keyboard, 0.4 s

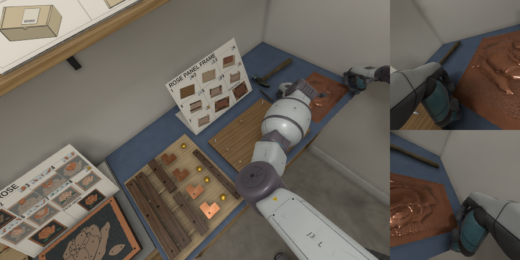R 672 808 680, 0 100 5, -5 -5 100, 12, tips 23 35 133, 26 81 135, 8 55 93. L 338 808 627, -1 100 5, 5 5 -100, 11, tips 23 -36 133, 26 -80 135, 9 -55 92. Base. Camera 1607, -14 84 53, 99 16 0

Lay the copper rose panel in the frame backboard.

R> r17 x1 L> r17 index -1 -1 1
